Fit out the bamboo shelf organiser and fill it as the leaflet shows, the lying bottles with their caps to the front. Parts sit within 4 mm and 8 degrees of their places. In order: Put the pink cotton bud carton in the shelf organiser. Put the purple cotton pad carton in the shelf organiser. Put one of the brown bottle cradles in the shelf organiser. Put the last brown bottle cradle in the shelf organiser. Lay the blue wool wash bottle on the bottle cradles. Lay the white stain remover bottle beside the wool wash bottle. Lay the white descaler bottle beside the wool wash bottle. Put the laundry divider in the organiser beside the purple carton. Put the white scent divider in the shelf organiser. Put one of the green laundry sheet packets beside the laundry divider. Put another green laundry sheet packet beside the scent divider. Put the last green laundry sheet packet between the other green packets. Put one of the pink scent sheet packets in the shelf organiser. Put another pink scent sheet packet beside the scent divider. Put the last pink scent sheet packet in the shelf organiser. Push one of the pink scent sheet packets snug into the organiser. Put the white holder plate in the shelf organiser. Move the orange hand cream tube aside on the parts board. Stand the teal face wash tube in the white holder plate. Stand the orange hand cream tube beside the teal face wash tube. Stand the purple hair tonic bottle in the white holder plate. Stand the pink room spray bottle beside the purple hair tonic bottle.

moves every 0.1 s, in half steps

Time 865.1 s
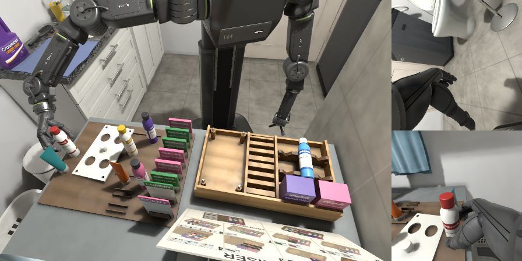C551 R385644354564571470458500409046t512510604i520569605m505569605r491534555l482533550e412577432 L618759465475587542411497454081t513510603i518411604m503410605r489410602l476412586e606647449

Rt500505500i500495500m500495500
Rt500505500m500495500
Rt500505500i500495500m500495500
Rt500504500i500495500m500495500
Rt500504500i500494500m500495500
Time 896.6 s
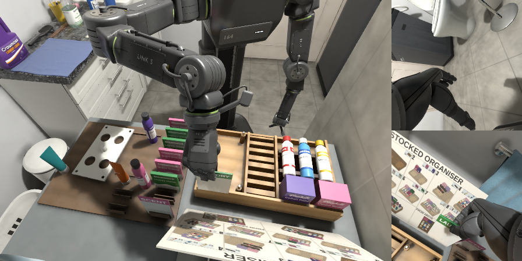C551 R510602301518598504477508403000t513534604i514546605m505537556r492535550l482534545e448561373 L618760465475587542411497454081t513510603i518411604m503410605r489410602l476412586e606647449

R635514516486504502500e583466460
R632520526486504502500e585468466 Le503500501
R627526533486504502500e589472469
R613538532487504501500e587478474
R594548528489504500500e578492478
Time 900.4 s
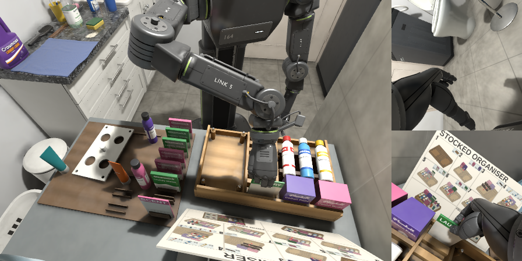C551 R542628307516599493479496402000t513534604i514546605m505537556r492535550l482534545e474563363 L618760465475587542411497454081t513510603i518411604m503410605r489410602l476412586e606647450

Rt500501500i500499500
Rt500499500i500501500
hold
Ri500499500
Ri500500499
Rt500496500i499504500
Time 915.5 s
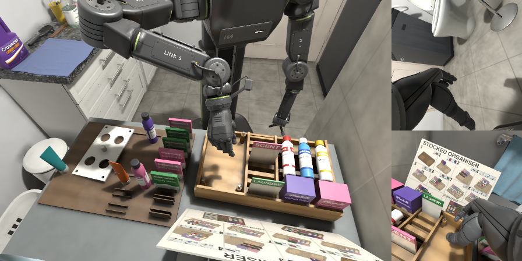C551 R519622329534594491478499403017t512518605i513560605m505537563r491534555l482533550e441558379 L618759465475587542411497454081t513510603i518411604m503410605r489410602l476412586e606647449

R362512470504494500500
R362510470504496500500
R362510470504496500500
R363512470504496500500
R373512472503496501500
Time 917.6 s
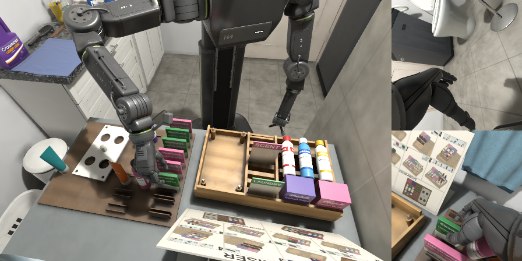C551 R473636318534594500484506401017t512518605i513560605m505537563r491534555l482533550e421571400 L618759465475587542411497454081t513510603i518411604m503410605r489410602l476412586e607647449

Rt500504500i500499501
Rt500507500i500496501
Ri500495500
Rt500506500i500493500
Rt500505500i500493500
Rt500505500i500494500
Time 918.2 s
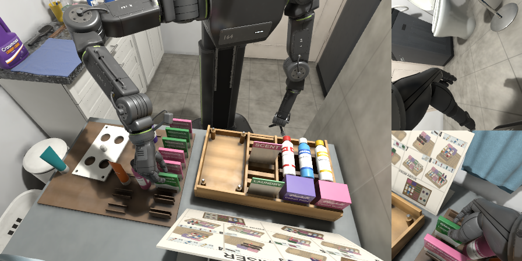C551 R473636318534594500484506401006t512526605i513553606m505537562r491534555l482533550e421571400 L618759465475587542411497454081t513510603i518411604m503410605r489410602l476412586e607647449

Rt500506500i501493500
Rt500506500i501493500
Rt500502499i500496499
Rt501504498i501495498m500500499r500500499
R501496502i501496498m501500498r500500498l500500499
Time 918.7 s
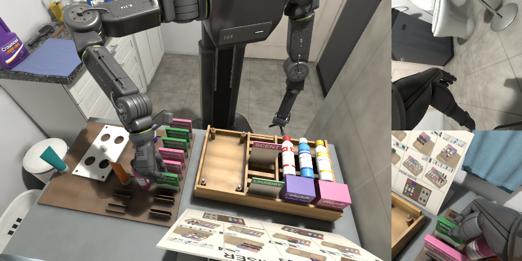C551 R473636318534594500484505401001t512528605i513547606m505537562r491534555l482533550e421571400 L618759465475587542411497454081t513510603i518411604m503410605r489410602l476412586e607647449

R501476502i501498498m501500497l500500498
R503448501
R509416500506500499500
R518396501513500499500
R543388498513500499500
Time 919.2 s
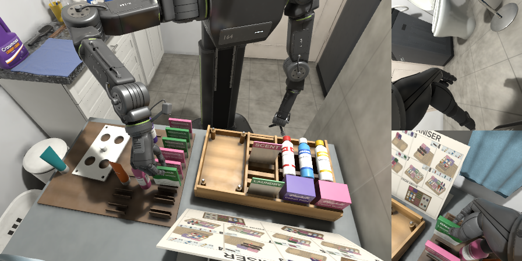C551 R474625318535594502483508402001t513529605i514549606m506537559r491534553l482533548e421569401 L618759465475587542411497454081t513510603i518411604m503410605r489410602l476412586e607647449

R572394498
R602412498499500503500
R622432498491502504500
R635450498485502505500
R640464498485502505500
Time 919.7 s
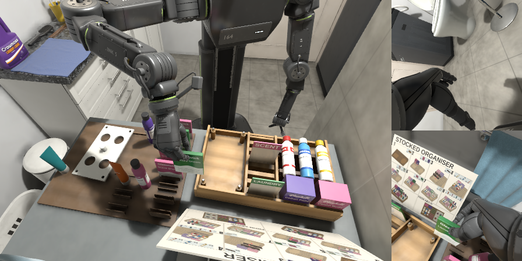C551 R495607317533594501482507402001t513529605i514549606m506537559r491534553l482533548e428561391 L618759465475587542411497454081t513510603i518411604m503410605r489410602l476412586e607647449

R642480499492502506500
R643492497501502506500e600458415
R643506497506502508500
R643516495510502507500
R634534496508502507500
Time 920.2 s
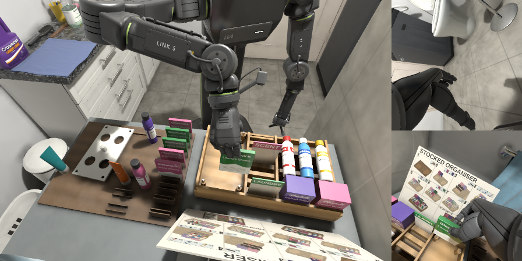C551 R525606316528596500481506402001t513529605i514549606m506537559r491534553l482533548e450554374 L618760465475587542411497454081t513510603i518411604m503410605r489410602l476412586e606647449

R622548498e616508441
R590562501490502498500e583518460
R556570503476500491500
R527566506472500486500
R510552507477498488500
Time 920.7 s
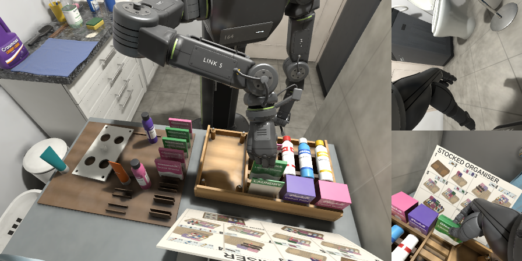C551 R544619316529595493480499402001t513529605i514549606m506537559r491534553l482533548e466558366 L618760465475587542411497454081t513510603i518411604m503410605r489410602l476412586e606647449

R502532504486500493500
hold
R499504503
hold
hold
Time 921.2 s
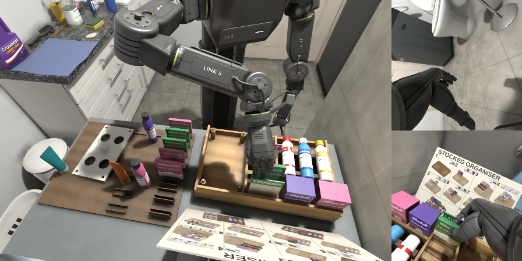C551 R544623316532594487480494402001t513529605i514549606m506537559r491534553l482533548e465561365 L618760465475587542411497454081t513510603i518411604m503410605r489410602l476412586e606647449

R498498501504500500500
R497500499508500503500
R497500499511500504500
R497502499511500504500
R498500501508500503500
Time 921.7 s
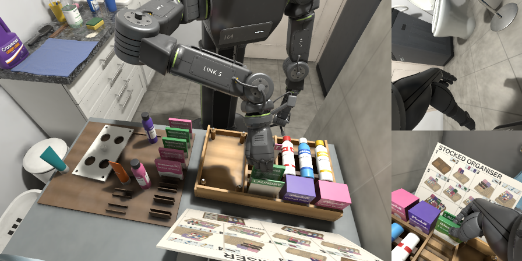C551 R544623316530595492480499402001t513529605i514549606m506537559r491534553l482533548e466561365 L618760465475587542411497454081t513510603i518411604m503410605r489410602l476412586e606647449

hold
hold
hold
R501506502
R501514502500502500500
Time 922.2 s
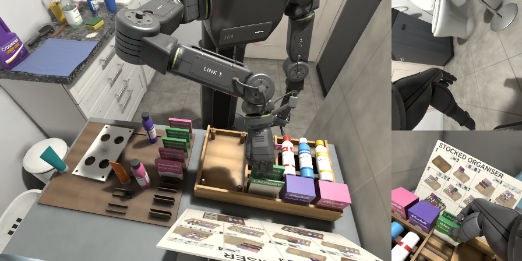C551 R543624316530595494480500402001t513529605i514549606m506537559r491534553l482533548e466561365 L618760465475587542411497454081t513510603i518411604m503410605r489410602l476412586e606647449

R501520502
R498522501
R498522501
R499524503e507508497
R501524502
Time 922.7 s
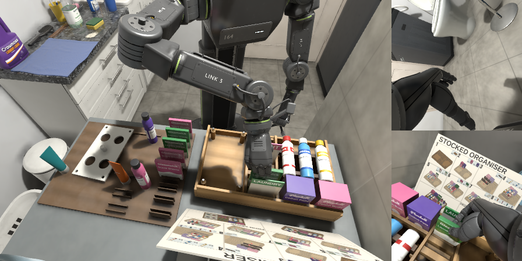C551 R543629315529595494479501402001t513529605i514549606m506537559r491534553l482533548e467563364 L618760465475587542411497454081t513510603i518411604m503410605r489410602l476412586e606647449

R501520502
R501514502
R499506503
hold
hold
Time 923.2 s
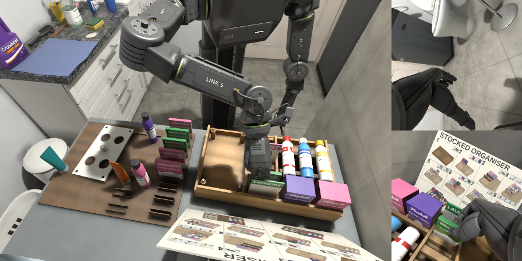C551 R544632315529595494479500402001t513529605i514549606m506537559r491534553l482533548e468564364 L618760465475587542411497454081t513510603i518411604m503410605r489410602l476412586e606647449

hold
R499502503495500502500
R500506504490500502500
R500510504485498505500
R502510504485498505500
R502510504483500506500
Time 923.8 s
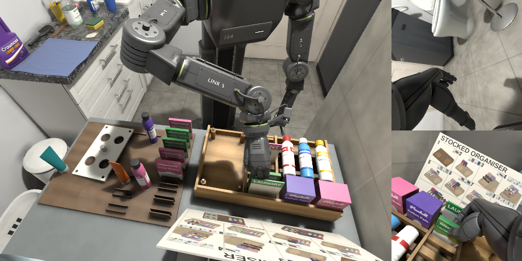C551 R543633316527595488480493402001t513530604i514549606m506537559r491534553l482533548e468566364 L618760465475587542411497454081t513510603i518411604m503410605r489410602l476412586e606647449

R502508504485500505500
R500510504488500503500
R499510503492500501500
hold
Rt501502499i500497499r500500499
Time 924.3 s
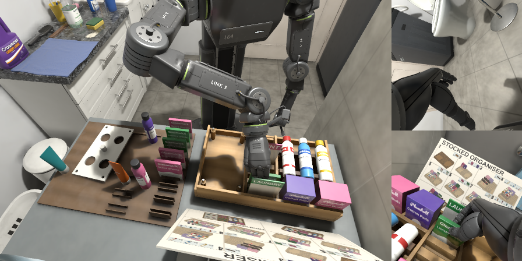C551 R544635316525595480480485403000t513530604i514549606m506537559r491534553l482533548e469568363 L618760465475587542411497454081t513510603i518411604m503410605r489410602l476412586e606647449

Rt500501500i500499500r500500499
Rt500499500i500501500r500500501
Rt500498500i500501500r500500501
Rt500498500i500502500
Rt500497500i500503500
Rt500494500i500506500
Rt499494500i499506500m500500502r500500501l500500501
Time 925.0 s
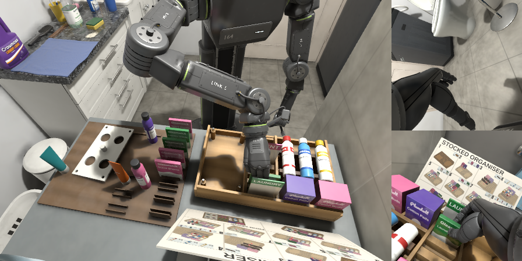C551 R544635316525595480480485403006t513526604i514553606m506537559r492534553l482533548e469568363 L618760465475587542411497454081t513510603i518411604m503410605r489410602l476412586e606647449

hold
Rr500500502l500500501
Rt500499500m499500501l500500501
hold
R499496503
R499476503m500500501
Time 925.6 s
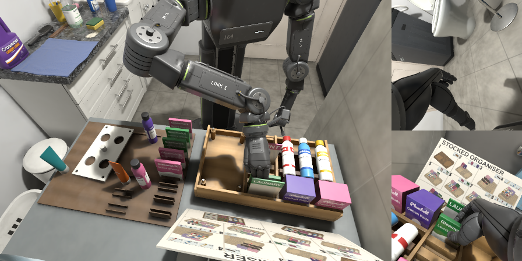C551 R544635316525595480480485403013t513521604i513557606m505537562r492534555l482533549e469568363 L618760465475587542411497454081t513510603i518411604m503410605r489410602l476412586e606647449

R497454503t500498500i500502499l501500501e489470505
R484446509504500498500t500497500i500503499e478464510
R466456517510500498500
R433474532518500496500i500502500
R404486546525500493500
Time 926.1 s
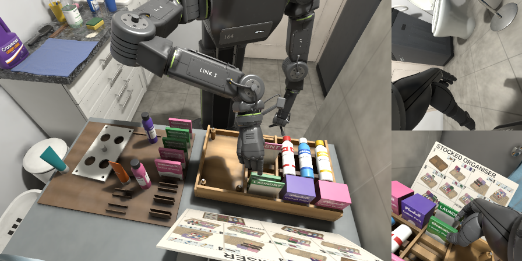C551 R537627319527595486479491403017t513519604i513560605m505537563r492534556l482533550e463562366 L618760465475587542411497454081t513510603i518411604m503410605r489410602l476412586e605647450

R385494556532498492500e383490562
R376498561533498491500e380494574
R375500563531498490500e381502587
R375500563524500489500
R374500566507498486500
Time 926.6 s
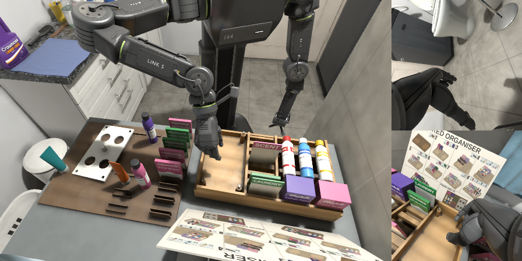C551 R511626332534594505480512403017t512519604i513560605m505537563r492534556l482533550e437562382 L618760466475587542411497454081t513510603i518411604m503410605r489410602l476412586e606647449

R373500568493498484500
R374500570483498481500
R376502569480500480500
R390504563481500482500
R408508553483500486500
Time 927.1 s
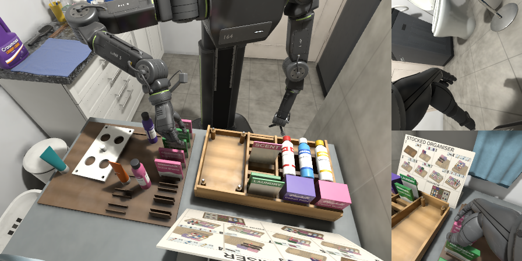C551 R485627345547588494482503402017t512519604i513560605m505537563r492534556l482533550e414575418 L618759466475587542411497454081t513510603i518411604m503410605r489410602l476412586e606647449

R440520536490500492500
R465532520
R486528508499500498500
hold
R499504503
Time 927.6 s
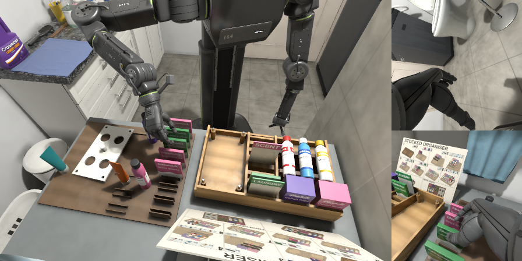C551 R478631348549587491483500402017t512519604i513560605m505537563r492534556l482533550e412579431 L618759465475587542411497454081t513510603i518411604m503410605r489410602l476412586e606647449

hold
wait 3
R503498501
R504498500
hold
hold
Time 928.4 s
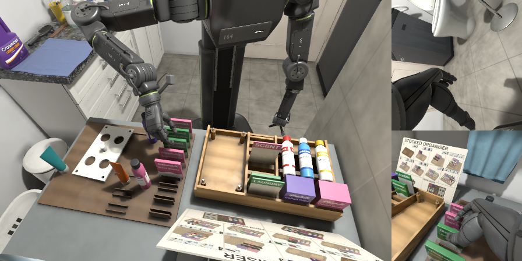C551 R479631348549587491483500402017t512519604i513560605m505537563r492534556l482533550e412579430 L618759465475587542411497454081t513510603i518411604m503410605r489410602l476412586e606647449

hold
R500508504
R501518506
R501526506
R502524504
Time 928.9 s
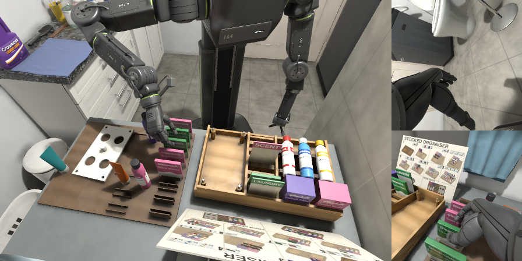C551 R479635348549587491482500402017t512519604i513560605m505537563r492534556l482533550e412579430 L618759465475587542411497454081t513510603i518411604m503410605r489410602l476412586e606647449

R502516504
hold
hold
Rt500503500i499499500
Rt500505500i499496500
Rt500505500i500496500
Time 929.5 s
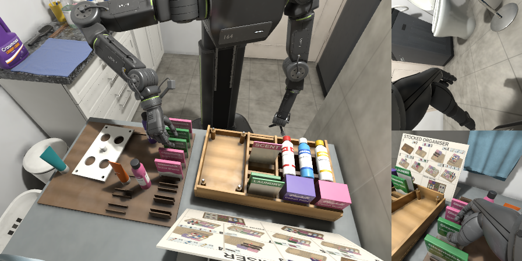C551 R479636348549587491482500402015t513521604i512559605m505537563r492534556l482533550e412579430 L618759465475587542411497454081t513510603i518411604m503410605r489410602l476412586e606647449

Rt500504500i500496500
Rt500504500i500496500
Ri500496500
Rt500504500i500496500
Rt500504500i501496500
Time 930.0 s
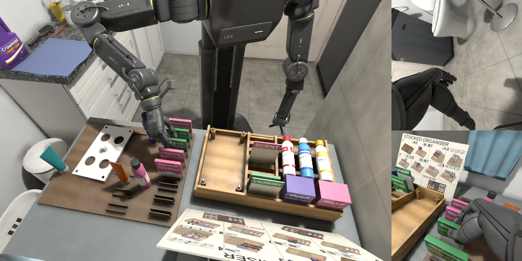C551 R479636348549587491482500402006t513526604i513553605m505537563r492534556l482533550e412579430 L618759465475587542411497454081t513510603i518411604m503410605r489410602l476412586e606647449

Rt500504500i501496500
Rt500504500i501496500
Rt500504500i500496500
Rt500501499i500499499
R501496502t500502499i500498499m500500498r500500499l500500499
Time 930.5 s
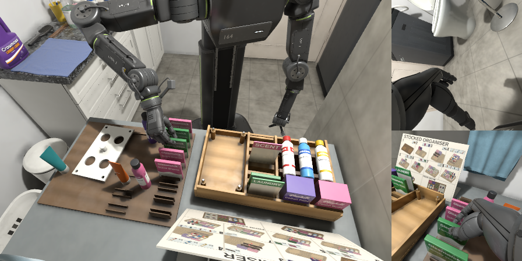C551 R479636348549587491482500402001t513530605i513550605m505537563r492534556l482533550e412579430 L618759465475587542411497454081t513510603i518411604m503410605r489410602l476412586e606647449

R501476502t500504499i500496499r500500498l500500498
R502452499m500500497
R508430499508500499500r500500498
R519418494517500499500r500501498l500500499
R551418486517500499500
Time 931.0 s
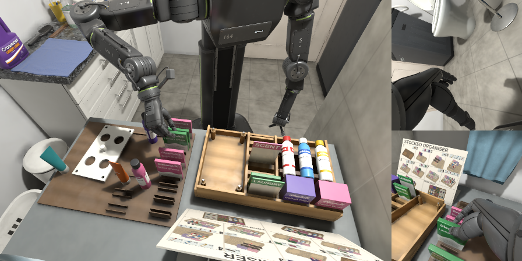C551 R480625348550587496482506402000t512530605i513550606m505537560r492534553l482533548e412578430 L618759466475587542411497454081t513510603i518411604m503410605r489410602l476412586e606647449

R581424476511500500500
R605432470504502498500
R616436465
R619438466497502499500
R620440465
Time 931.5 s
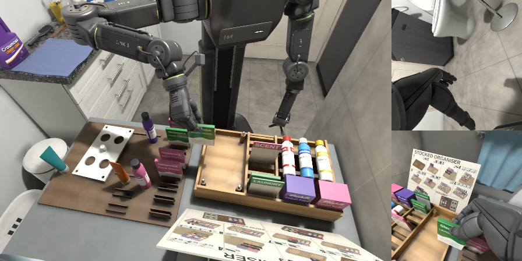C551 R502611341550587498481509402000t512530605i513550606m505537559r492534552l482533548e418570406 L618759465475587542411497454081t513510603i518411604m503410605r489410602l476412586e606647449

R620438465496502500500
R620440465e583442388
R620442465496502500500e592442397 Le500500500
R620448465e598446407
R620466465496502500500e604458415
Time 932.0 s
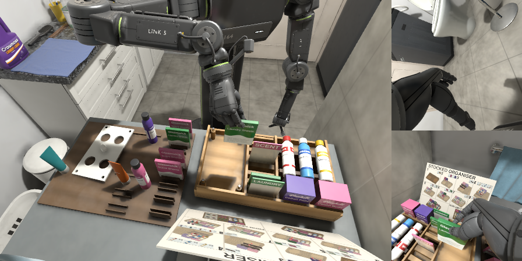C551 R528599333550587496480507402000t512530605i513550606m505537559r492534552l482533548e436559383 L618759465475587542411497454081t513510603i518411604m503410605r489410602l476412586e606647449

R617490467496502500500
R597534472
R573574478
R543606487
R520616495e529554476
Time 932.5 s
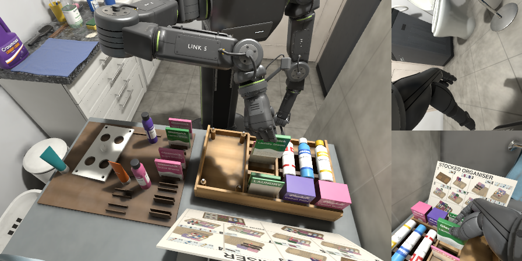C551 R546610328549587495479506402000t512530605i513550606m505537559r492534552l482533548e455559370 L618760465475587542411497454081t513510603i518411604m503410605r489410602l476412586e606647449

R504602500e514548487 Le497500499
R499576503e507536492
R497544503
hold
hold
